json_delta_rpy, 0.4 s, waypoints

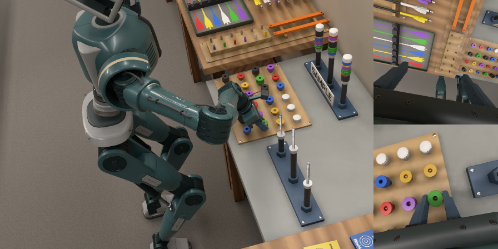R 442 -219 817, 48 1 -88, 0 -100 -1, 29. L 508 303 1176, 0 0 -100, 0 -100 0, 110. Base. Camera 139 -1327 2049, 3 70 -72, 97 -20 -16

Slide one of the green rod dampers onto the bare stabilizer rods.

{"right": {"position": {"x": -2.0, "y": -51.3, "z": 126.3}, "rotation": {"roll": -0.4, "pitch": 0.2, "yaw": 0.0}, "grip": 0.23}, "left": {"position": {"x": -0.1, "y": -0.3, "z": -0.1}}}
